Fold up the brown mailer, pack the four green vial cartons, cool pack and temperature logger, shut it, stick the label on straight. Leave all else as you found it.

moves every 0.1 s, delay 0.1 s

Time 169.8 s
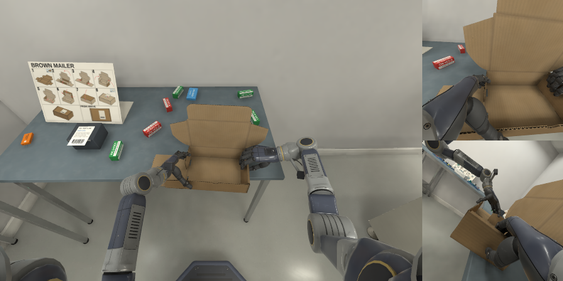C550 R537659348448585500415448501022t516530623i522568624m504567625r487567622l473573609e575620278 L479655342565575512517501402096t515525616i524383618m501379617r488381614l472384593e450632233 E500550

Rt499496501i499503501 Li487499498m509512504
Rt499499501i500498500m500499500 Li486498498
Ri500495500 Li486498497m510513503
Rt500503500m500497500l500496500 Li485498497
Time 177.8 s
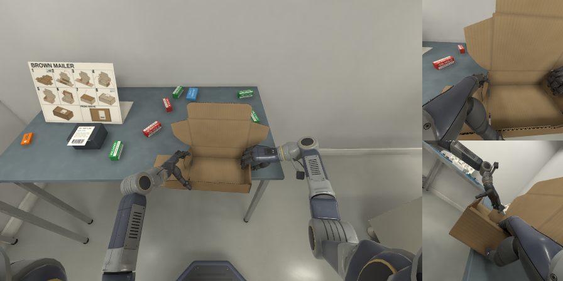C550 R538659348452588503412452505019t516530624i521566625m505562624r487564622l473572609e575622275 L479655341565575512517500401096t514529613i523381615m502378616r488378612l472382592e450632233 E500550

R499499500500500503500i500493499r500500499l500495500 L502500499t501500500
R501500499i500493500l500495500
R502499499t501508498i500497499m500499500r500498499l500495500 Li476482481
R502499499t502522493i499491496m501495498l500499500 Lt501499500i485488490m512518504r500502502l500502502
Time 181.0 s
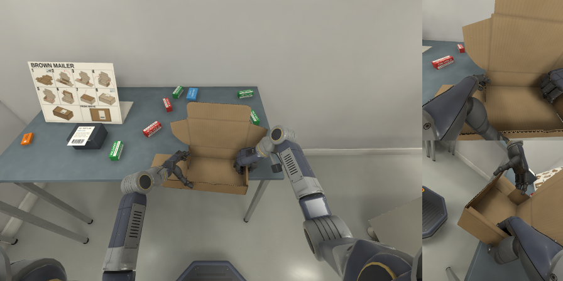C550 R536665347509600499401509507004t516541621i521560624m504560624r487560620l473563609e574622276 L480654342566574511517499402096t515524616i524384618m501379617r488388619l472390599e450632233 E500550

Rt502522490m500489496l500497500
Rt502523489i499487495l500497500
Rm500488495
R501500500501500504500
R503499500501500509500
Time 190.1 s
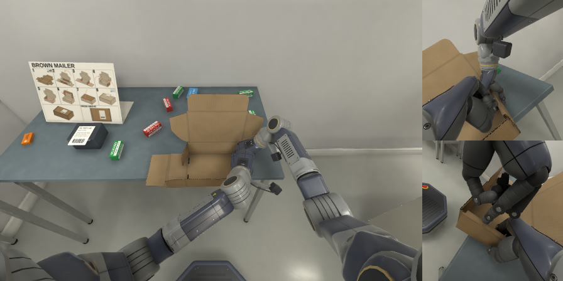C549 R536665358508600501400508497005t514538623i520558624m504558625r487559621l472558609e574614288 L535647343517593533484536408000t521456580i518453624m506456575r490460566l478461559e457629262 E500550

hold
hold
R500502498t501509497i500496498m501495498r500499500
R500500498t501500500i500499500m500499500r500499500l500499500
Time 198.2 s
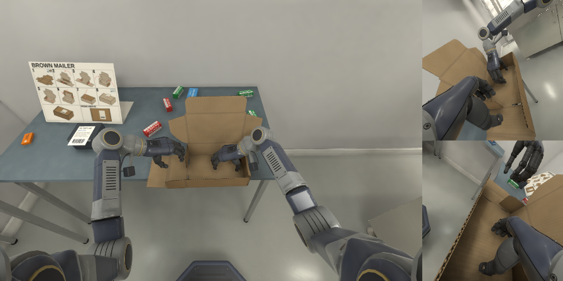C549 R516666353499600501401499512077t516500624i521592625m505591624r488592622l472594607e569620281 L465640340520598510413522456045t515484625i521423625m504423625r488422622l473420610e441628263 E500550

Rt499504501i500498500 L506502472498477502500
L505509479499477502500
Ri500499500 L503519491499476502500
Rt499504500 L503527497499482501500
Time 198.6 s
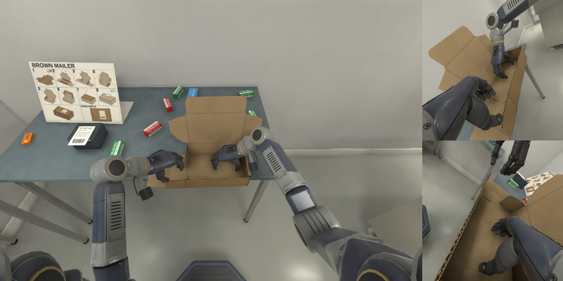C549 R516666353499600501401499512077t516500624i521592625m504590624r488592622l472594607e569620282 L467644330512598514438518424045t515484625i521423625m504423625r488422622l473420610e451632238 E500550

L503532496499492501500
L501526504
Rt499503501 L497512521
L498501533
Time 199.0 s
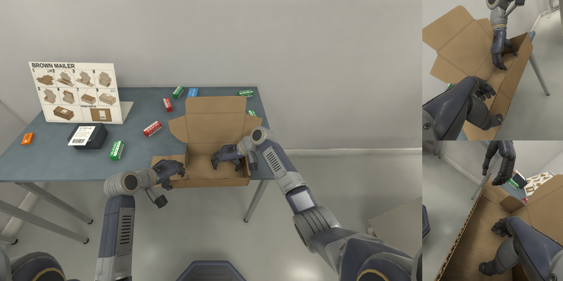C549 R516666353499600501401499512077t515500624i521592625m504591624r488592622l472594607e568621282 L467654331510599514443517419045t515484625i521423625m504423625r488422622l473420610e452631232 E500550

L505499535
L514499532
L524499527501500500500t498499499
L530499520
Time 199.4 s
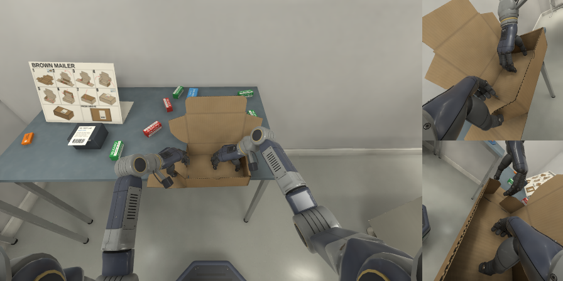C549 R516666353499600501401499512077t516499624i521592625m504590624r488592622l472594607e569621282 L470654345510599514443517419047t516485625i521423625m504423625r488422622l473420610e448632245 E500550

L534499511i500499500
Rm500502501 L534499501t501497500
L532499491m500499501
L526500485t501496500
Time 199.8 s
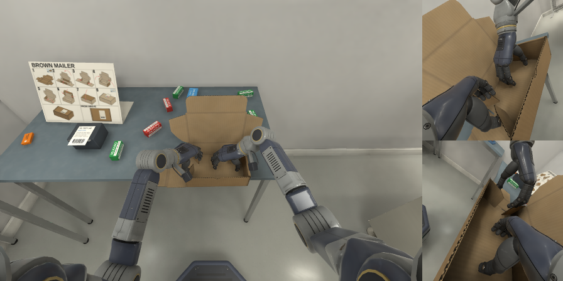C549 R516666353499600501401499513077t516499624i521592625m504590624r488592622l472594607e569620281 L484653349510598514443518420047t514485624i521423625m504423625r488422622l473420610e447631251 E500550

L521501482
L515501482
L510502483t502499501
L506502487t503501501
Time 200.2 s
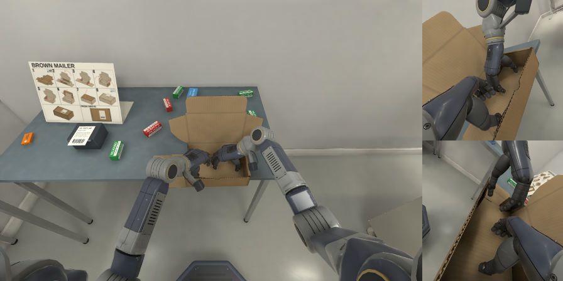C549 R516666353499600501401499513077t516499624i521592625m504590624r488592622l472594607e569620281 L492653341510598515443518420042t511480624i521423625m504423626r488422622l473420610e448632244 E500550

L504502492t506503501
L501498502t507504501
Rt500504500 L495491515t508505501
L488480524t506505500
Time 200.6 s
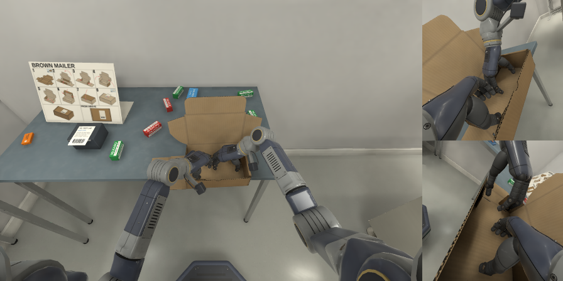C549 R516666353499600501401499512077t515499624i522592625m505590624r488592622l472594607e569621282 L493652341510598514443518420043t515481625i521423625m504423626r488422622l473420610e448632244 E500550

Rm499501501 L482470523t503504500
L484473516t499501500
L491486508t497499500
L498497502
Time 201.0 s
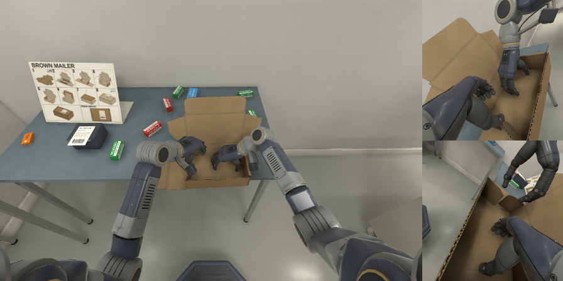C549 R516666353499600501401499512077t515499624i522592625m505590624r488592622l472594607e569621281 L486641349510598515443518420047t517485625i521423625m504423626r488422622l473420610e447631256 E500550

hold
hold
hold
hold
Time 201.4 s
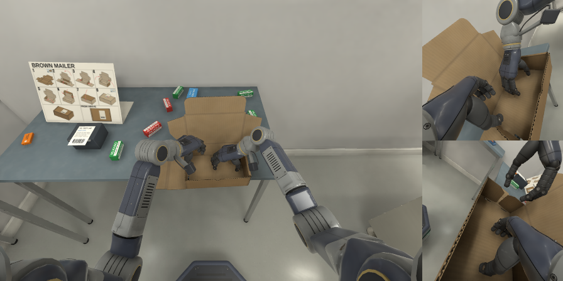C549 R516666353499600501401499512077t515499624i522592625m505590624r488592622l472594607e569621282 L486641349510598515443518420046t516484625i521423625m504423626r488422622l473420610e447631256 E500550

L501502502
hold
hold
hold
L484490486504504495500t499506500i500494500m500494500r500494500l500495500
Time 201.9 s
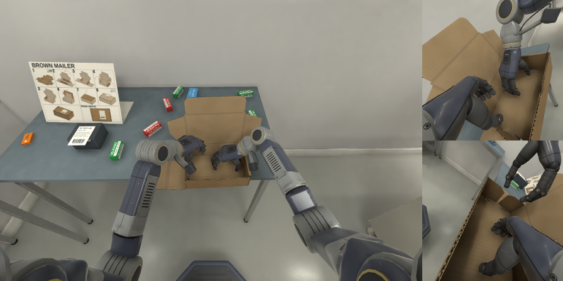C549 R516666353499600501401499512077t515499624i522592625m505590624r488592622l472594607e569621282 L486642349510598515443518420046t516484625i521423625m504423626r488422622l473420610e447631256 E500550

L467480471508509490500
L459478466510511488500l500495500
L457483469510512488500
L454499482509512488500
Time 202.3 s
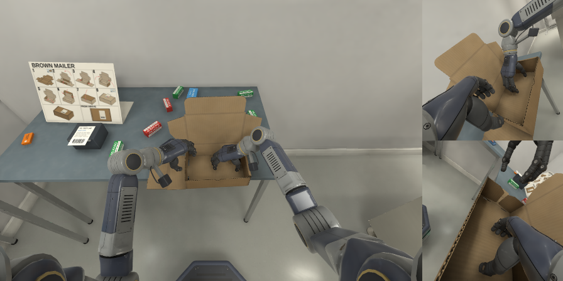C549 R516666353499600501401499512077t515499624i522592625m505590624r488592622l472594607e569620282 L475635339523595523438532428057t515489625i521417625m504417626r488417622l472415610e448632245 E500550

L450516494509512488500
L447525500509512487500
L447527502510512487500
L449527503510511488500
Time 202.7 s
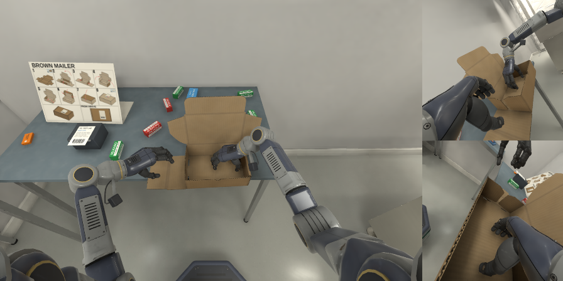C549 R516666353499600501401499512077t515499624i522592625m505591624r488592622l472594607e569621282 L455639334545584530435554446058t515490625i521417625m504417626r488416622l472414610e448632245 E500550

L453528503509510489500
L469537503507509491500e471492527
L487547504506507493500
L509544503503504496500
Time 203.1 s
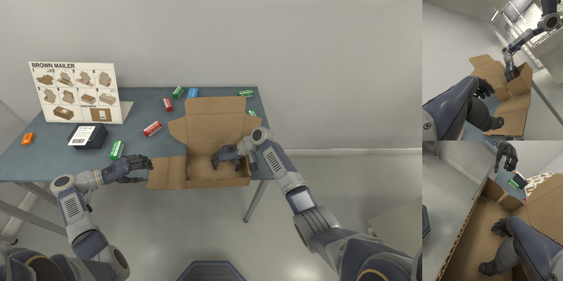C549 R516666353499600501401499512077t515499624i522592625m505590624r488592622l472594607e569621281 L436654335565569533439573468058t515490625i521417625m504417626r488416622l472414610e435628259 E500550

L526533503
L524510502
L513486502
L509467502498498504500t501498500
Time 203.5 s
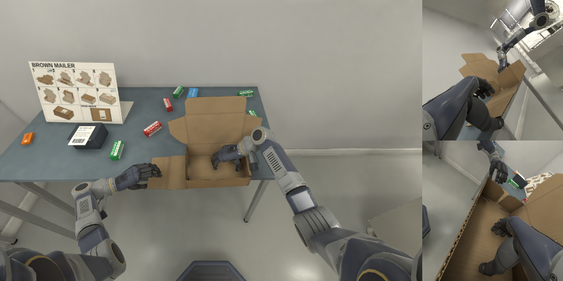C549 R516666353499600501401499512077t515499624i522592625m505590624r488592622l472594607e569621281 L443664336567566533441575470059t514491625i521417625m504417626r488416622l472414610e437629259 E500550

L513459502497497507500
L521457503496497509500
L527460504495498509500
L532464504494498510500t501498499
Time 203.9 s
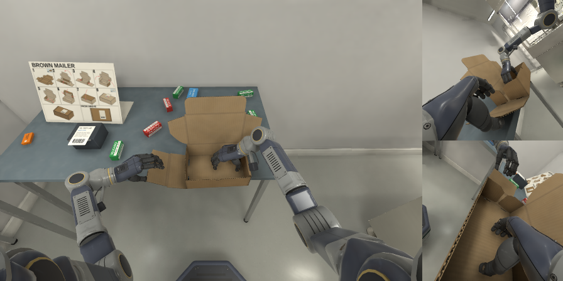C549 R516666353499600501401499512077t515499624i522592625m505590624r488592622l472594607e569621282 L450646337558575532434566464059t515491625i521417625m504417626r488416622l472414610e443631252 E500550

L537469504494497510500
L541475505495497510500
L542479505495497509500
L542485505495498509500
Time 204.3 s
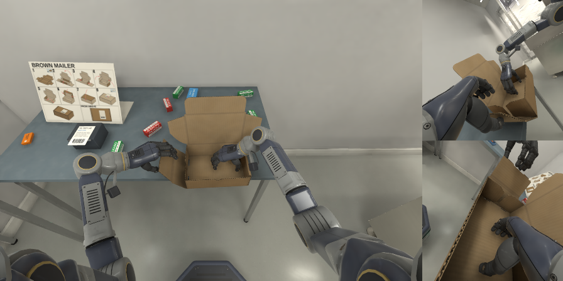C549 R516666353499600501401499512077t515499624i522592625m505590624r488592622l472594607e569620282 L465634339544586526426551456058t515490624i521417625m504417626r488416622l472414610e445631251 E500550

L540491504495498508500
L510498501499499501500t500498501
L470505498504501493500
L449511496506503489500t500498501
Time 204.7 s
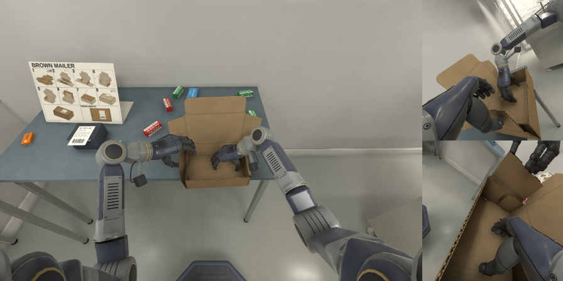C549 R516666353499600501401499512077t515499624i522592625m505590624r488592622l472594607e568620281 L475630340537590523423543452058t515490624i521417625m504417626r488416622l472414610e445631252 E500550

L446515496506503489500
L444516497504502493500
L443515498t500500499
L460510499t500501500
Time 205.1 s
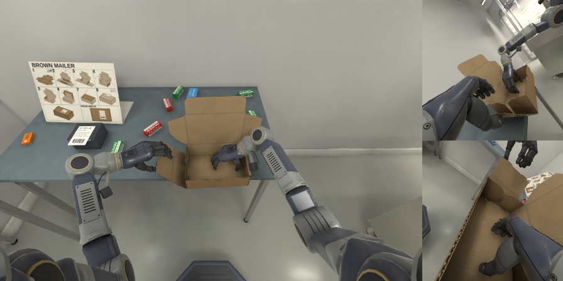C549 R516666353499600501401499512077t515499624i522592625m505590624r488592622l472594607e569621282 L450636337550582529429558459056t515488625i521417625m504417626r488416622l472414610e441630255 E500550

L484504500500500500500
L498501500t500501500
hold
L500501501
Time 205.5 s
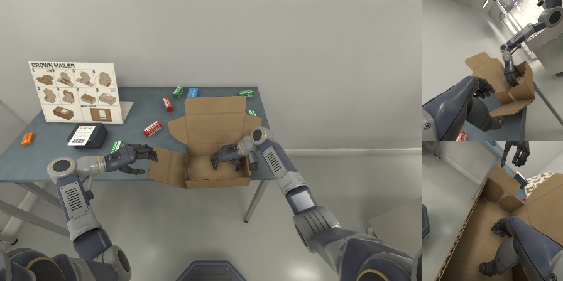C549 R516666353499600501401499512077t515499624i522592625m505590624r488592622l472594607e569621282 L443638337551581529429558460058t515489625i521417625m504417626r488416622l472414610e440630256 E500550

L486504506498499502500
L469509513497497504500
L463516515497497505500
L466524513497497506500
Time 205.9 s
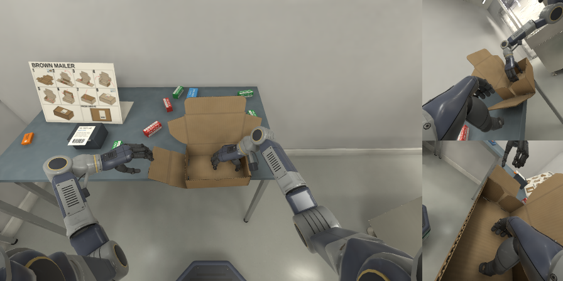C549 R516666353499600501401499512077t515499624i522592625m505590624r488592622l472594607e569621282 L434641340547584528428554456058t515490624i521417625m504417626r488416622l472414610e435628262 E500550

L481534509497496506500
L498540505497496506500
L517525502498498504500
L531499502499499502500
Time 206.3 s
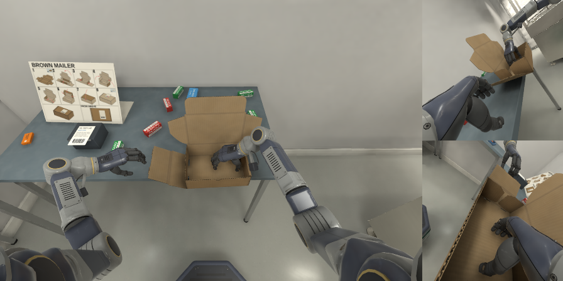C549 R516666353499600501401499512077t515499624i522592625m505590624r488592622l472594607e569621281 L428656343539588526427547450058t515490624i521417625m504417626r488416622l472414610e435628262 E500550

L534479502500498501500
L532471501500497501500
L533471501500499500500
L537474503500502499500
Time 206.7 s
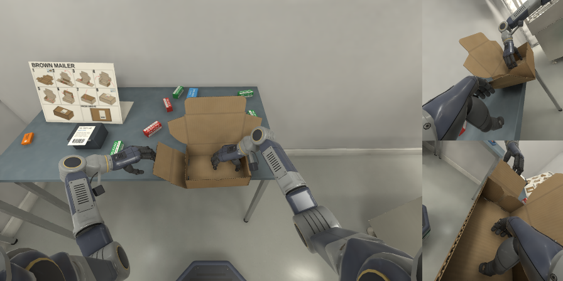C549 R516666353499600501401499512077t515499624i522592625m505590624r488592622l472594607e569621281 L439648344537589526427545448058t515490624i521417625m504417626r488416622l472414610e440630258 E500550

L527483503i500499500
L511494501500501500500
hold
hold
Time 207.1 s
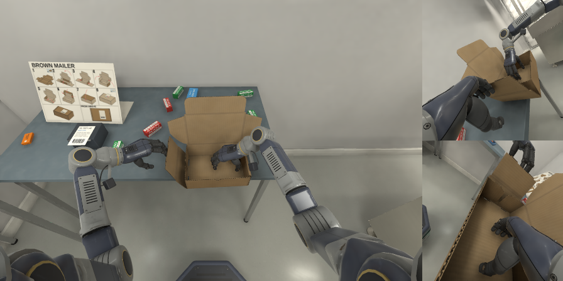C549 R516666353499600501401499512077t515499624i522592625m505590624r488592622l472594607e569620281 L450641344537589526427545449058t515490624i521417625m504417626r488416622l472414610e442630257 E500550

L520493503499505502500
L539486506498510504500e495497512
L544487507496512507500
L540493507495511509500t500502500i501497500m500498499r500498500l500498500
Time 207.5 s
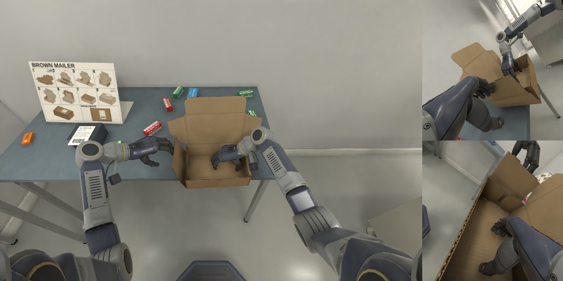C549 R516666353499600501401499512077t515499624i522592625m505590624r488592622l472594607e569620282 L460637346536591520420541456058t515490624i521417625m504417626r488416622l472414610e440629262 E500550

L535498506496512511500
L529503505499512512500t500504500i501494500m500497500r500496500l500497499
L525509505505512513500
L523513504511512514500t500502500i500493500
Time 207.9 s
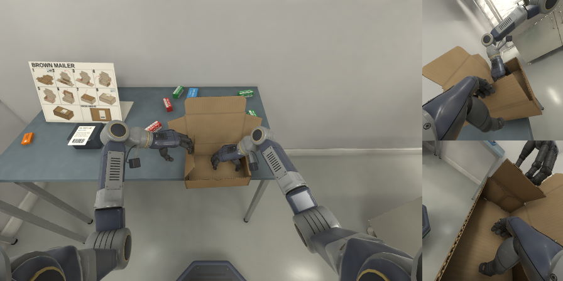C549 R516666353499600501401499512077t515499624i522592625m505590624r488592622l472594607e569620281 L474637348522597511408525470062t515492624i521417625m504414625r488413622l473412610e439626270 E500550

L520518503515512516500i500493500
L517521502516511516500t500499500i500498500r500502500l499499499
L513523502516507512500t500494500i500504500m500502500
L509524503515503507500t501487500i500509500m500503500r500505500l499502499
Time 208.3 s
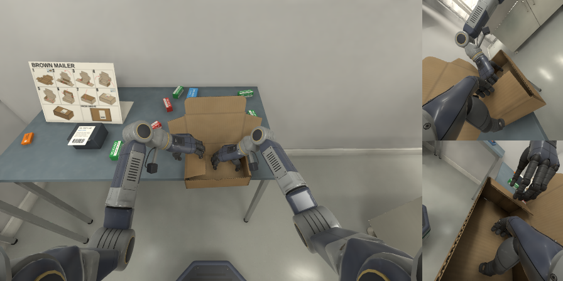C549 R516666353499600501401499512077t515499624i522592625m505590624r488592622l472594607e569620281 L480644350505596527401508488066t515493624i521412626m504413626r488413622l473414610e441626269 E500550

L504523503513501504500t501478498i500513499m500506499
L501522502511500501500t502475497i500513499m500507499r500506500l500503499
L500521502510500500500t502473496i500512499m500507499r500505500l500503499
L500520501509500500500t503472494i500512498m500507499r500507500l500506500
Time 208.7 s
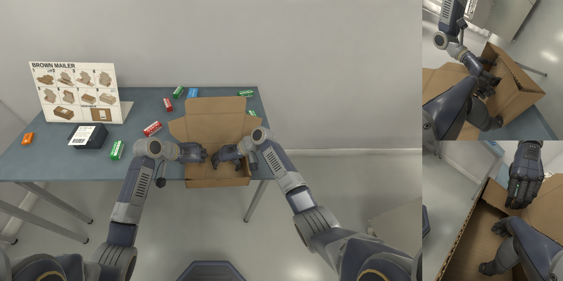C549 R517666353499600501401499512077t515499624i521592625m505590624r488592622l472594607e569621282 L481653352498588548400502491049t513486624i521424625m504421625r488419622l473418609e444630257 E500550

L500518501508500500500t504472494i499512498m500507499r500507500l500507500
L500516502507501500500t506471493i499511498m500507499r500507500l500506500
L500514502506501499500t507471493i500511498m500506499r500506500l500505500
L500513501506500499500t507471493i500510498m500505500r500505500l500504500
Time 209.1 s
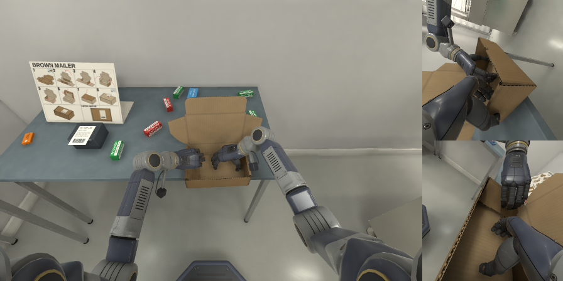C549 R517666353499600501401499512077t515499624i521591625m505590624r488592622l472594607e569621282 L479658353497581559400502492031t511477623i520433624m504429623r488428622l473426609e446632250 E500550

L500513501505501500500t508473492i500511497m500505499r500504500l500505500
L501511501504501500500t508473491i499510497m500506499r500504500l500505500
L501511501503501499500t507473490i499511497m500505499r500504500l500504500
L500511502503501499500t507473490
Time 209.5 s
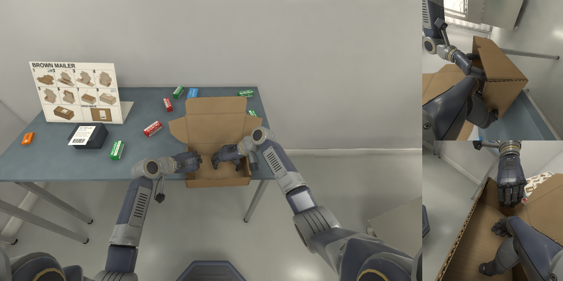C549 R517666353499600501401499512077t515499624i521591625m504590624r488592622l472594607e569621282 L477660353496575566400502492019t511470622i521437623m504435623r488433622l473431609e447632247 E500550

L499512503502500500500t508473490i500513497m500502500
L499512503501500501500t508473490
L498512503500500500500
L498512504498500500500
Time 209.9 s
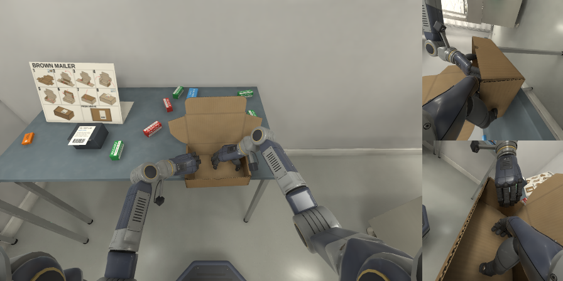C549 R516666354499600502401499513077t514499624i521592625m504590624r488592622l472594607e569621282 L476660353497571570400503492017t510468622i520435624m504437623r488435622l473433609e448632244 E500550

L499511504492498503500
L500510504487496506500
L499510504488497505500
L497511503492499502500
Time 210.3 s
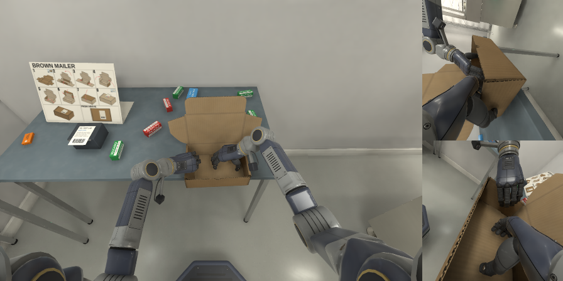C549 R516666353499600502401499513077t514499624i521592625m504590624r488592622l472594607e568621282 L476660353492577563401499489017t510468622i520434624m504436623r488435622l473433609e446632249 E500550

L496511503495504495500
L494510502497508489500
L494509502498510487500
L495509503499511486500
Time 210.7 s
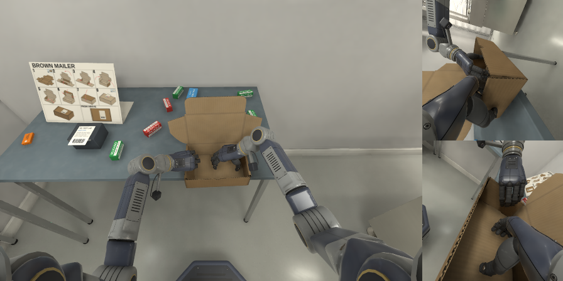C549 R516666353499600501401499512077t515499624i521592625m504590624r488592622l472594607e568621282 L475660353506579560400509497016t510465621i520433625m504435624r488435622l473433609e445631251 E500550

L496507502499511486500
L497506502499509488500t507480493i500519494m501506498
L499505502499506493500t507482493m501508497r500506498
hold
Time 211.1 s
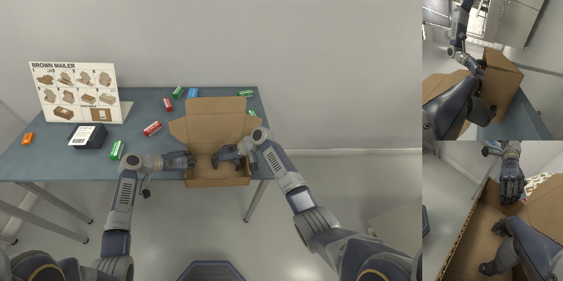C549 R516666353499600501401499512077t515499624i521592625m505590624r488592622l472594607e569621282 L475660353528576559404527511014t511461620i520431626m504433625r488434622l473433609e443631255 E500550

hold
hold
Lt506484495i500520493
L502504501492499502500t503492497i500510497m500504498r500503499
